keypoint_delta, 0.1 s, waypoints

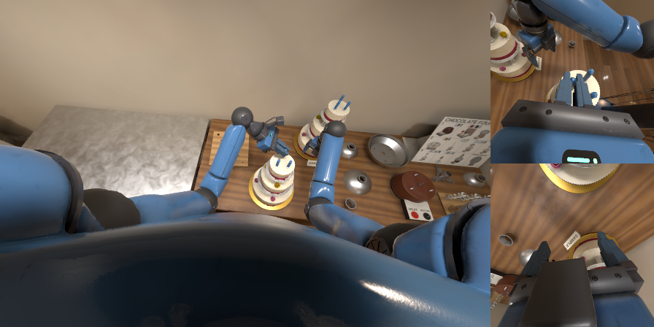R 349 744 389, 0 100 0, -68 0 73, 94. L 160 573 325, 76 61 -23, -29 0 -96, 11. Base. Camera 979, 0 90 43, 100 0 0

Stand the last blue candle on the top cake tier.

R501500499499501503497499501 L500507500502502504498502496 B500500500
